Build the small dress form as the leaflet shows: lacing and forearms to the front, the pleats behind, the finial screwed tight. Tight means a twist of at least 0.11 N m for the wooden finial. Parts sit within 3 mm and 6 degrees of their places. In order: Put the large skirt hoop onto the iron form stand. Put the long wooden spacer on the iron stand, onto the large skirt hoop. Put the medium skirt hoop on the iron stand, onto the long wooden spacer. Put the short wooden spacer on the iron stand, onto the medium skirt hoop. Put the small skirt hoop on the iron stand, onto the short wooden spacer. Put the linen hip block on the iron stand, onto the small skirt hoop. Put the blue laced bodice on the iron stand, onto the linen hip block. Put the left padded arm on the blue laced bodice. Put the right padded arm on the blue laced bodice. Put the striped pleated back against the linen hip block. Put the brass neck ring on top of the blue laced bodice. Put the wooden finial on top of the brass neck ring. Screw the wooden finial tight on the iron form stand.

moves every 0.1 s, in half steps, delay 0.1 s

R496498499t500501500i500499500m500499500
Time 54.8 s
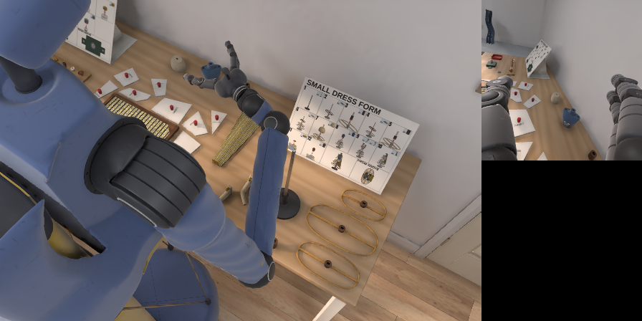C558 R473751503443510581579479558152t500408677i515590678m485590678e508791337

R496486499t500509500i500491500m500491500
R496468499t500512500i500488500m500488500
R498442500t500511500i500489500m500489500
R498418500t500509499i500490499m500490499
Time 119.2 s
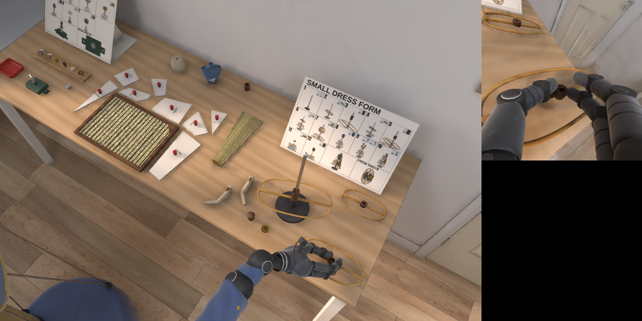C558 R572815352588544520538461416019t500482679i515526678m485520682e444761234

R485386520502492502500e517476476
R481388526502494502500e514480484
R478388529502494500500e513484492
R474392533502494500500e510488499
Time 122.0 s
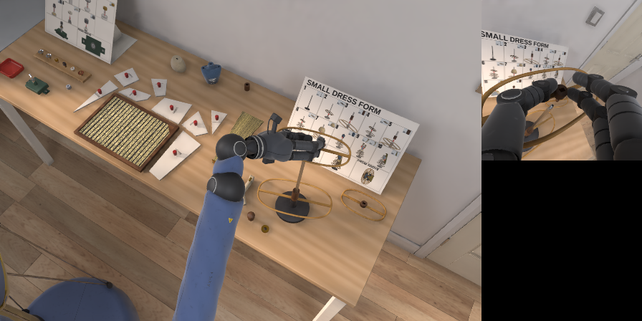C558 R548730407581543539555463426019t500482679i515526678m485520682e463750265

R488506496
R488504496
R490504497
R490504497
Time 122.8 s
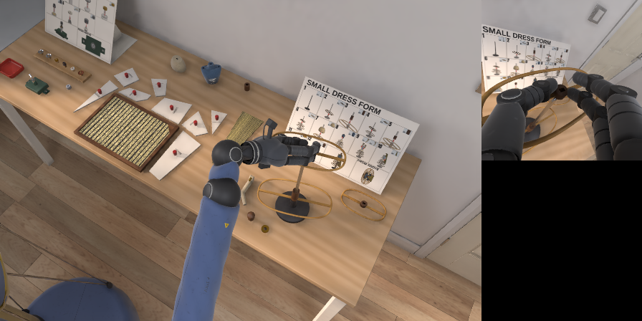C558 R545733405581543540556463426019t500482679i515526678m485520682e462751262

R496508499e501498494
R496510499e501498494
R498508502e499500496
R496508501e496504499
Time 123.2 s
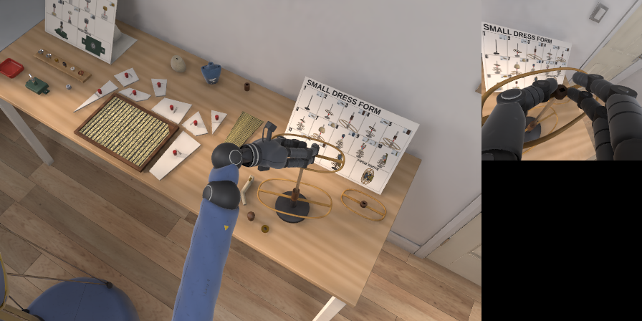C558 R545736405581543540557463427019t500482679i515526678m485520682e462751260

R496508501e496504498
R496510501e496504498
R498508500e498502498
R496508499e499502496
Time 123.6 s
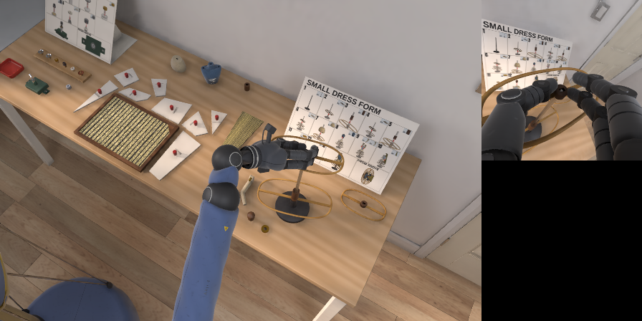C558 R545738405581543540557463427019t500482679i515526678m485520682e462751259

R496506499e498502498
R496506501e496502499
R498504502e496502499
Re496504501
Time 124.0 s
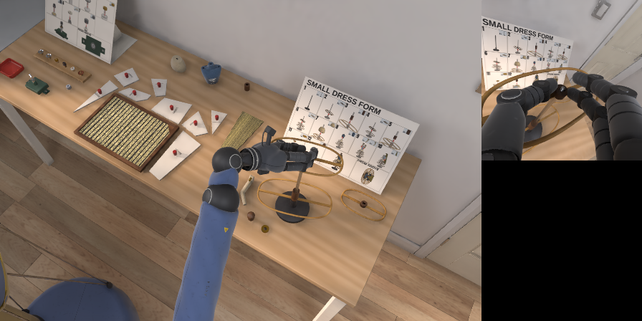C558 R545740405581543540557463426019t500482679i515526678m485520682e462750258

hold
hold
R496522499
R496548499e500498484
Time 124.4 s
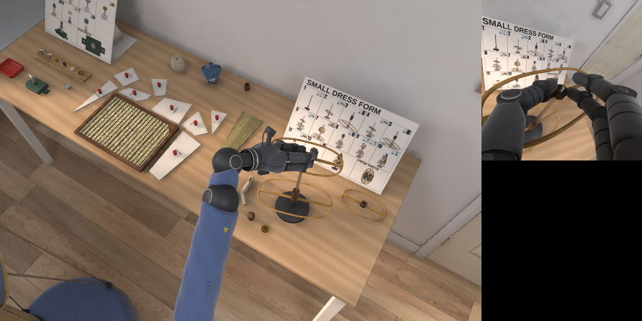C558 R545741405581543540557463427019t500482679i515526678m485520682e462750258

R496574499e501496480
R496588501e496500481
R496596501e492506487
R496596499500500500500e489508491
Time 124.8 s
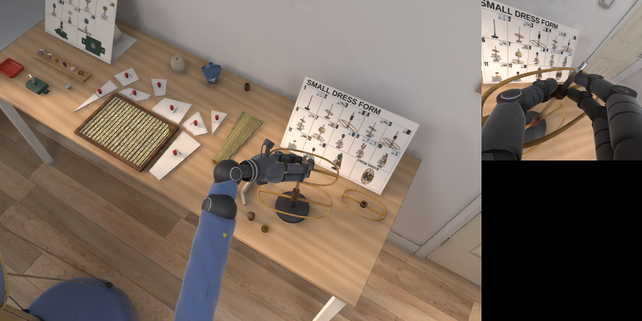C558 R545758405581543540557463427019t500482679i515526678m485519682e463749254

R496588499e489512494
R496580499e486514498
R496572501e486516502
R496564501e487514504
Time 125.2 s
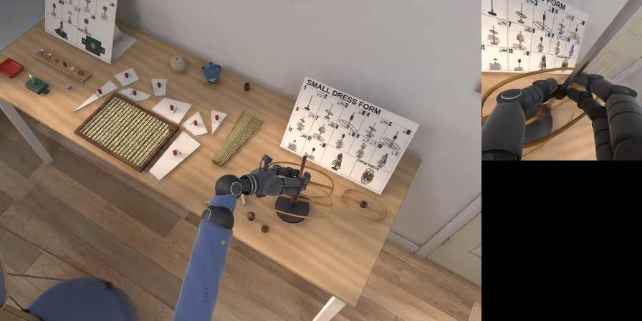C558 R545776405581544540557463427019t500482679i515526678m485519682e461751253

R496556499e489514505
R496548499e489512505
R496540499e491512505
R496534501e491510505
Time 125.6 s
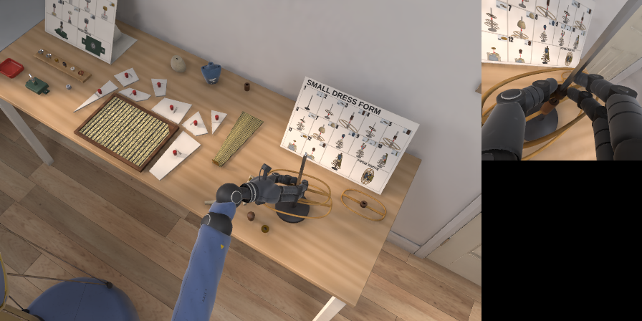C558 R545788405581543540557463426019t500482679i515526678m485519682e459754254

R498524500e494508503
R498516500e494506503
R496508499e496504501
hold
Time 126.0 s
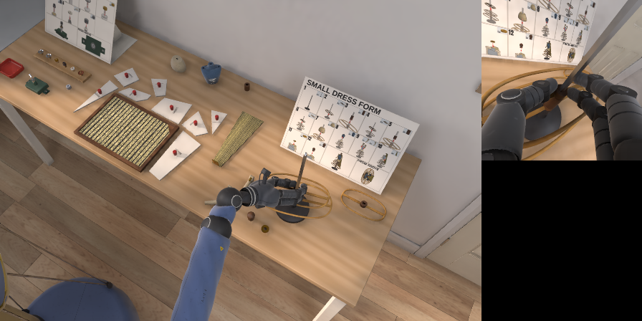C558 R545793405581543540557463426019t500482679i515526678m485520682e457755255

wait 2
Rt500503499m500494498
Rt500499500m500499500
Rt500498500i500502500m500501500
Rt500497500i500503500m500503500
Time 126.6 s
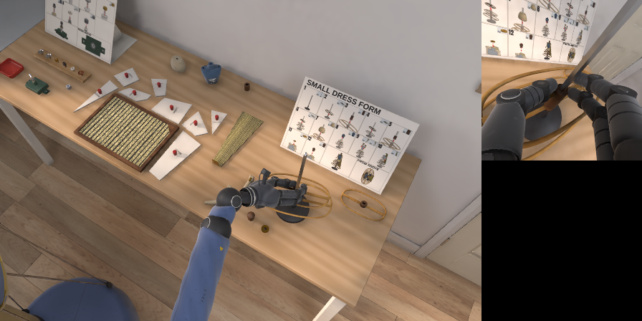C558 R545793405581543540557463426020t500481679i515526678m485520682e457755255

Rt500496499i500505500m500504499
Rt500490499i500508500m500510498
Rt500485497i500512500m500511497
Rt500486497i500508500m500507498
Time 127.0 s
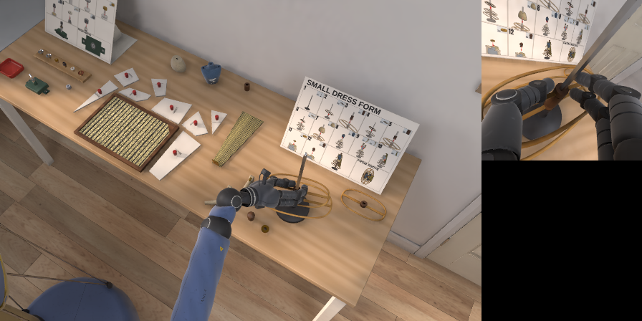C558 R545794405581544540557463427033t500474678i515533678m485526681e457755255

Ri500502500m500502498
Rt500496498i500497500
Rt500503500i500494500
R498496502t500505501i500493500m500499500
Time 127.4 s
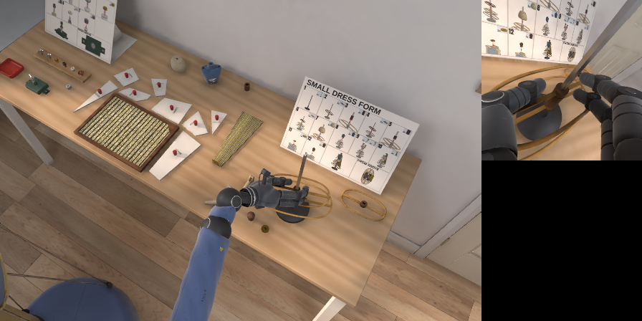C558 R545794405581544540557463427048t500463675i515537678m485530678e457755255

Rt500505501i500494500
Rt500503501
hold
hold
R492490499
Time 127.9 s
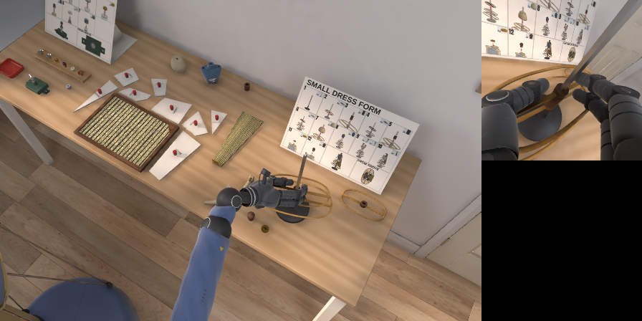C558 R545794405581544540557463427039t500468677i515530678m485530678e457755255

R486476496
R472466486
R451464475e500492466
R441458472e503488462
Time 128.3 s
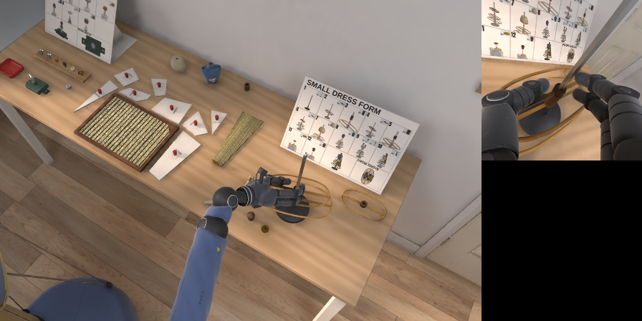C558 R541789403580544540557463427039t500468677i515530678m485530678e457755253

R452440478e506486471
R470432486e509486481
R486434496e509488491
R496452501e506494499
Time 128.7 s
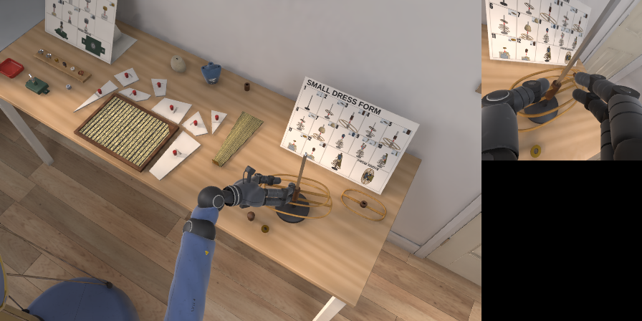C558 R532776399580543541557463427039t500468677i515530678m485529678e459751246

R500476502e500498500
R498492500
hold
hold
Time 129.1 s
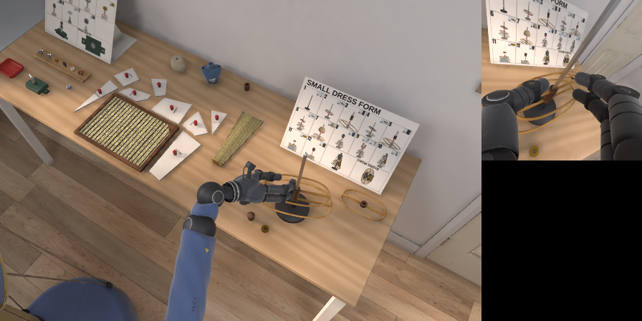C558 R533774399581544540557463427039t500468677i515530678m485529678e459750246

B500499501
B500496504
B500491509
B500486514
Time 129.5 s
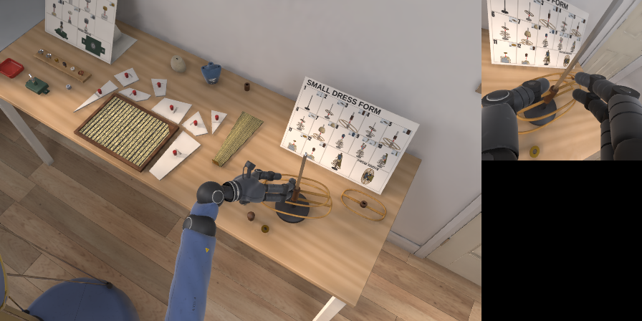C558 R532773400580543541557463427039t500468677i515530678m485529678e460750246

B500481519
B501476524
B501471529
B501467533
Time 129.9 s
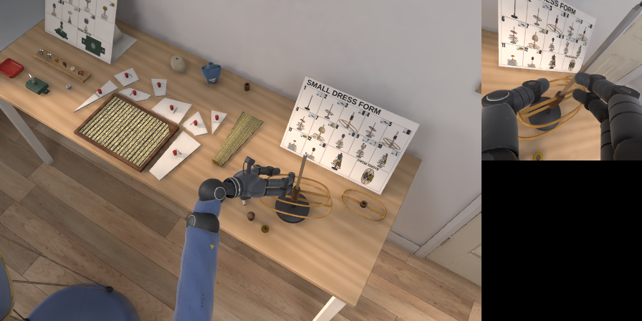C558 R532773405578543546562463430039t500468677i515530678m485529678e468750247

B501463537
B502460540
B502456544
B502453547
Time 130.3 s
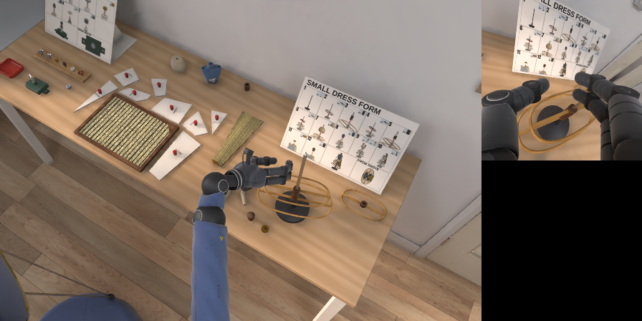C558 R530773416572543554569463438039t500468677i515530678m485529678e483750252

B502450549
B503448552
B503447554
B503446555
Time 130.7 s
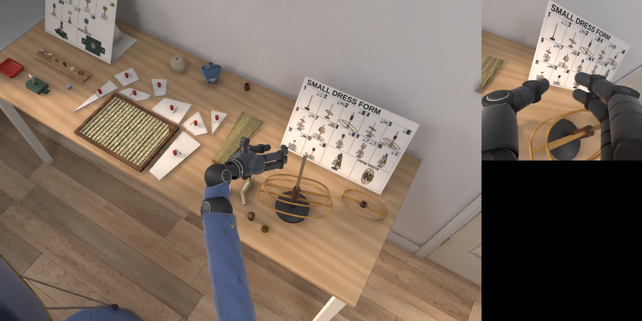C558 R526773430564543564577463448039t500468677i515530678m485529678e502750261

B503444555
B503444555
B503444556
B503445556
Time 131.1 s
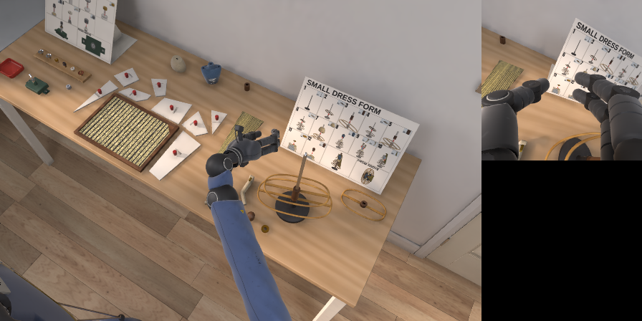C558 R518773447551543574585463463039t500468677i515530678m485529678e528750278

B503446554
B503447553
B503448551
B502451548
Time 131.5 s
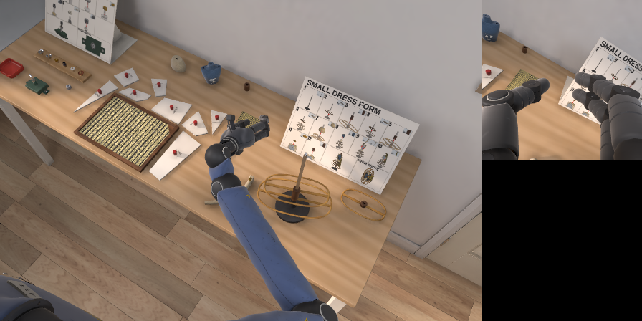C558 R510774458541543580589463475039t500468677i515530678m485529678e541750290

B502454546
B502458543
R494496499 B502461540
B501464535
